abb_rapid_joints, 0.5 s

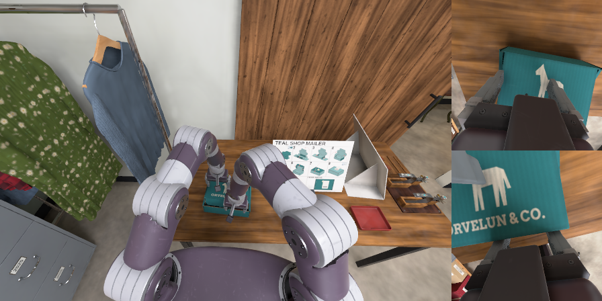R joints -31 33 49 86 -25 8 59, 376 -15 99, 10 -1 -99, -7 -100 0, 76. L joints -15 54 17 86 -2 20 13, 492 77 114, 6 -1 -100, -6 -100 0, 93. Torso joints 833. Base. Camera 21 6 908, 67 5 -74, 7 -100 0
T_ROB_R: MoveAbsJ [-31.0,32.6,49.1,85.7,-24.5,8.3,59.2], vmax, fine, tool0;
T_ROB_R: g_MoveTo 76.4;
T_ROB_L: MoveAbsJ [-14.9,53.7,16.7,85.7,-1.8,20.3,13.0], vmax, fine, tool0;
T_ROB_L: g_MoveTo 93.1;
Set_torso [833.2];
Set_base [0.0,0.0,0.0];

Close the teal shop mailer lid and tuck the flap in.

T_ROB_R: MoveAbsJ [-35.0,21.3,58.8,87.8,-29.0,8.1,67.9], vmax, fine, tool0;
T_ROB_L: MoveAbsJ [-15.0,56.5,17.7,84.3,-1.8,18.1,13.2], vmax, fine, tool0;
T_ROB_L: g_MoveTo 93.3;
Set_base [0.1,0.0,0.0];
